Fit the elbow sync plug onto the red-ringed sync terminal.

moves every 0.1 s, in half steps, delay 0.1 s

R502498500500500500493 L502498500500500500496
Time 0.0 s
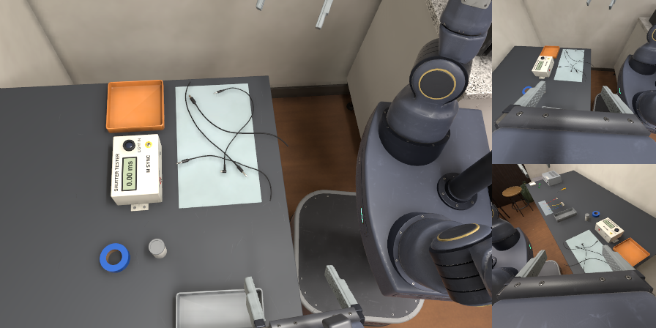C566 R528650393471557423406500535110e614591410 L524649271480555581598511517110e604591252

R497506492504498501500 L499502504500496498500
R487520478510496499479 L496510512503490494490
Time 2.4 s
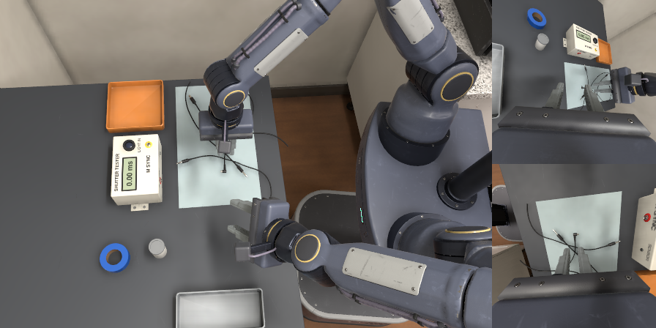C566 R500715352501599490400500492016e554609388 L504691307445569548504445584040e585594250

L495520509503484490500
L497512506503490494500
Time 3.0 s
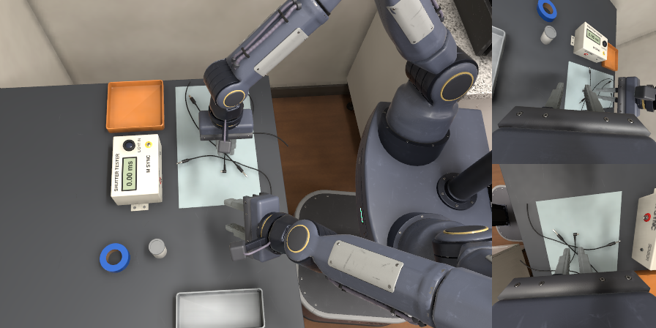C566 R500715352501599490400500492016e554609388 L502696308445572543491444582040e577597249

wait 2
L504498501
hold
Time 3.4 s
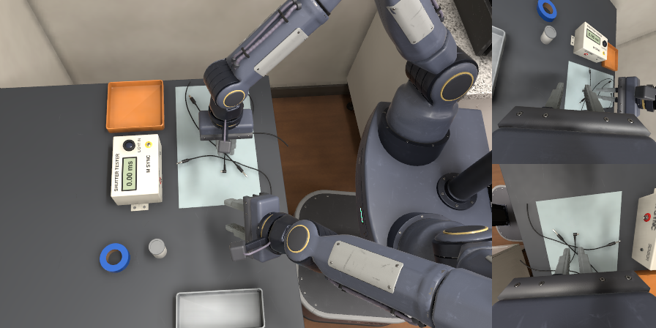C566 R500715352501599490400500492016e554609388 L502696308445572543491444582040e577598249

hold
hold
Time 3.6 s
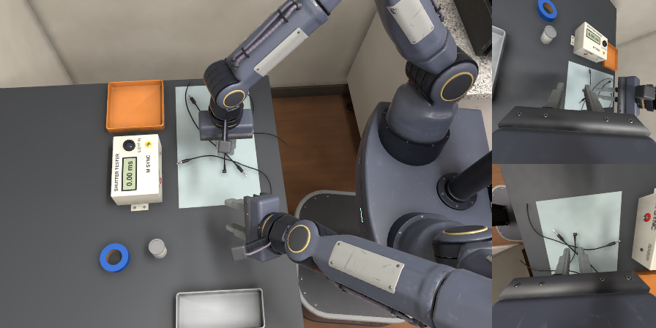C566 R500715352501599490400500492016e554609388 L502695308445572543491444582040e578598248

R502508498 L504500503
R501520494
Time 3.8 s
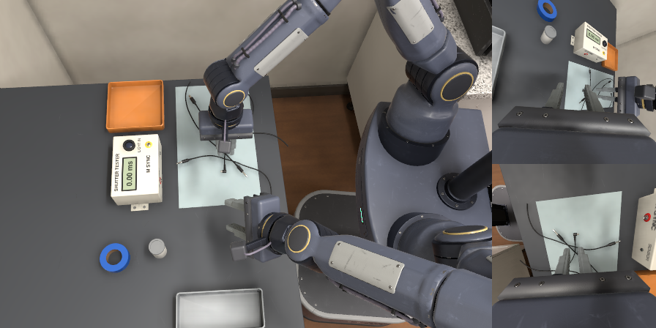C566 R500716352501599490400500492016e554609388 L502695308445572543491444582040e578598248

R501528492500502500500
R499528494 L502498500
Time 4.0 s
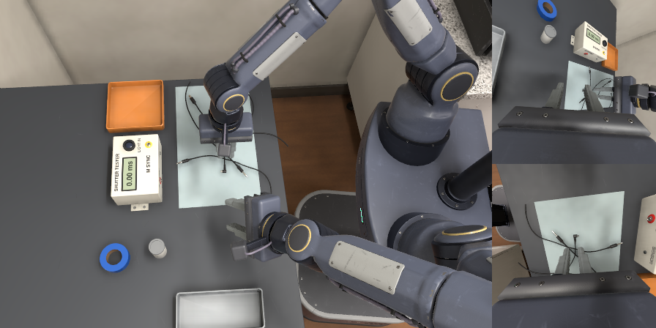C566 R500718352501599490400501492016e553610387 L503696309445572543491444582040e577598248

R501532494500502502500
R501530494500502502500
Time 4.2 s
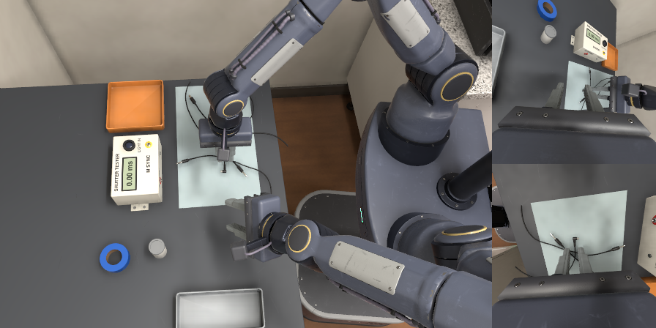C566 R500722351501599490400500493016e551612386 L503695309445572543491444582040e577598248

R503528496500502500500
R500524498500502500500
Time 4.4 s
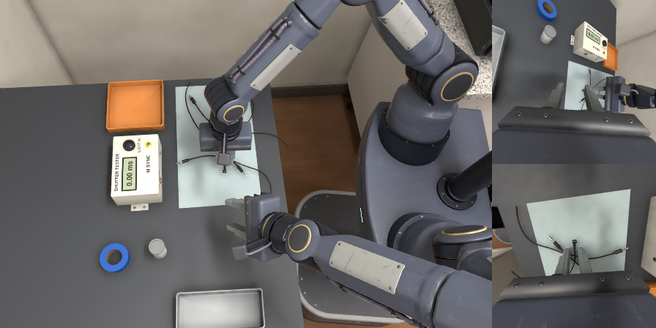C566 R500725350501599490400500493016e550613385 L503695309445572543491444582040e578598248

R502518500e488514502
R502512502
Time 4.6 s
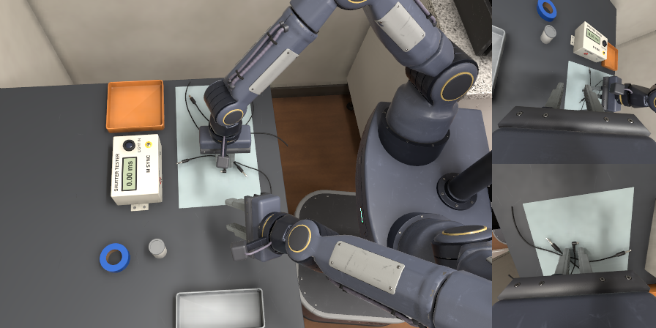C566 R500728350501599490400500494016e548615384 L503695309445572543491444582040e578598248

R501506504
R501504504
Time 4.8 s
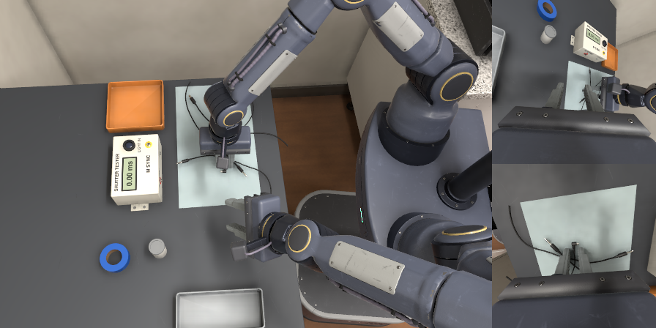C566 R500729350501599490400500494016e548616385 L503695309445572543491444582040e578598248

R501502504
hold
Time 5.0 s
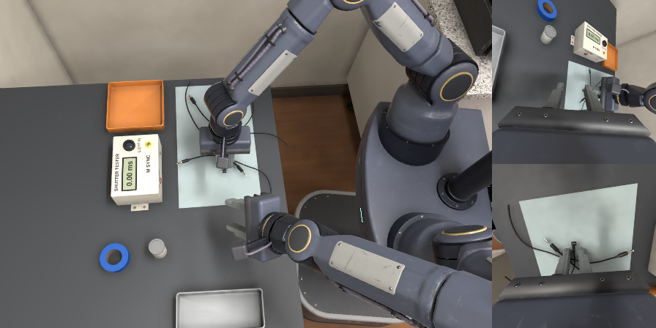C566 R499729350501599490400500494016e547616385 L503695309445572543491444582040e578598248

R502500502
R502500502500500500485
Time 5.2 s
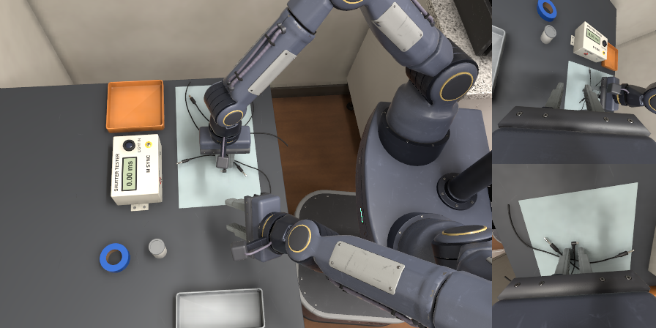C566 R499730351501599490400500494016e547616385 L503695309445572543491444582040e578598248

hold
hold
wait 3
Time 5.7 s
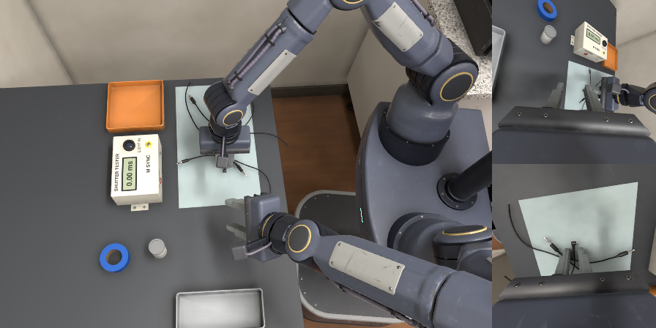C566 R499730351501599490400500494016e547616386 L503695309445572543491444582040e577598248

hold
hold
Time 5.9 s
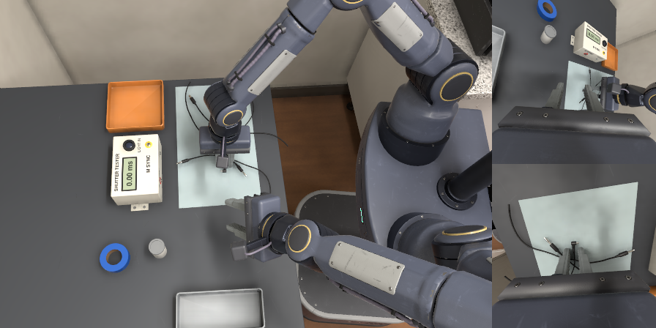C566 R499730351501599490400500494013e547616386 L503695309445572543491444582040e577598248

hold
hold
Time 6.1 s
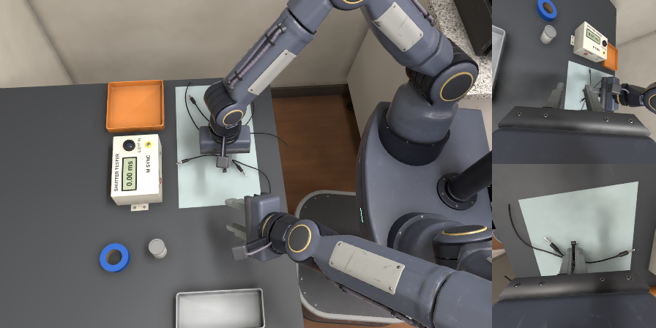C566 R499730351501599490400500494004e547616386 L503695309445572543491444582040e577598248

R502500500
hold
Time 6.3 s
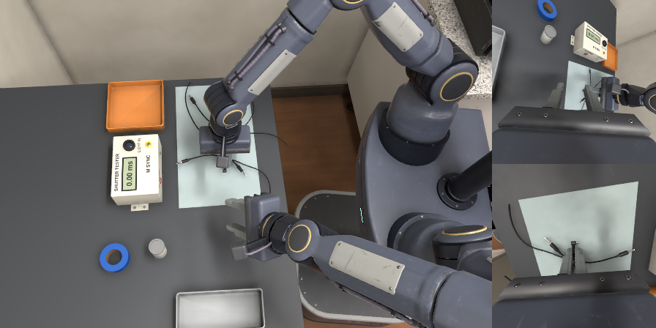C566 R499730351501599490400500494004e547616386 L503695309445572543491444582040e577598248

hold
R499492490 L499502506
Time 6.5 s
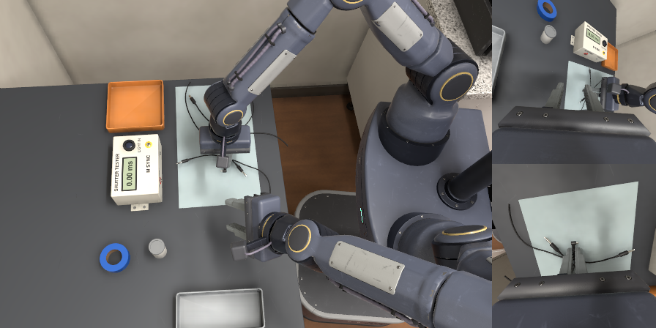C566 R499730351501599490400500494004e547616386 L503695309445572543491444582040e577598248

R496486481498500500500 L498506512500500500496
R495486477488500500500 L497510520
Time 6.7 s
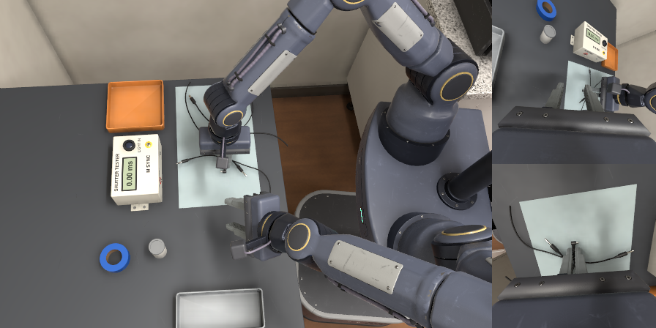C566 R499729349501599490400500494004e547616385 L502696309445572543491444582040e577598247

R493492479478500499500 L495512526500500500491
R488494480470498498500 L492516533
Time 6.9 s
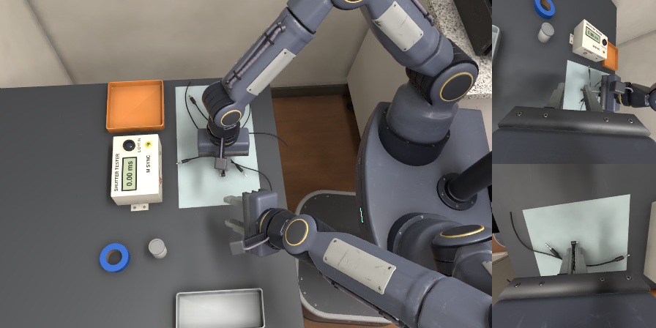C566 R499728347501599486400500494004e547616386 L502697311445572543491444582037e574601245

R486494480464498497500 L489520539500500500496
R482494482462500499500 L487522541
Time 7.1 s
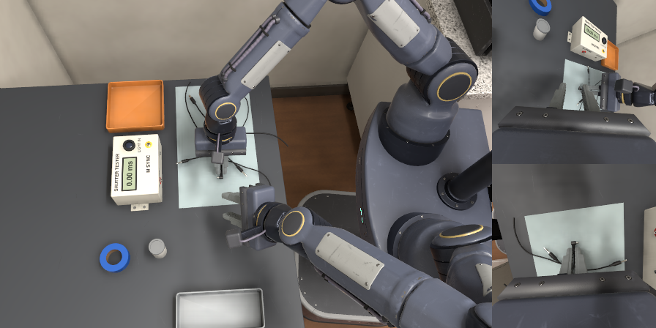C566 R498727345502597476400501494004e546618391 L501699314446572543491444582031e569604244

R482494484462500499500 L486522543500500502495
R481494487462498499500 L487522541
